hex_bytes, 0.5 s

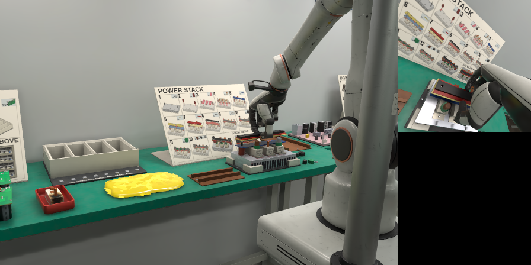R 229 299 1242, 5 100 1, -27 0 96, 20, tips 24 38 154, 24 96 157, 9 62 96, -14 59 85, -30 57 77. Base. Camera 398, 0 22 97, 100 -2 0

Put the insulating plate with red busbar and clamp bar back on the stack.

8127FE919800800800F6D800800800800800800800800800800800800800800800800800800
